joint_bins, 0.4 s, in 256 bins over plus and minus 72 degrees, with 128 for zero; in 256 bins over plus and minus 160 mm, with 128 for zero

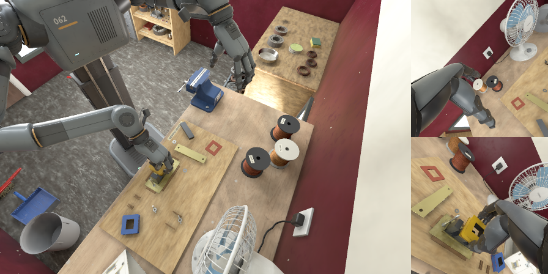R joints 46 54 -71 118 21 -72 64, 549 -102 115, 5 -19 -98, 97 26 0, 51, tips 17 12 124, 26 79 125, 6 79 125, -13 42 57. L joints 54 58 -29 119 56 -98 55, 586 180 396, 0 0 -100, -100 0 0, 96, tips 17 13 122, 29 -106 123, 6 -107 125, -18 -107 121. Torso joints 787. Camera 840 -206 790, -32 40 -86, 72 69 5

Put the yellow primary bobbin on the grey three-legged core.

127 129 129 127 130 131 127 95 128 128 128 128 128 128 128 128 128 128 128 128 128 128 128 128 128 128 128 255 128 128 128 128 128 128 128 128 128 128 128 128 128
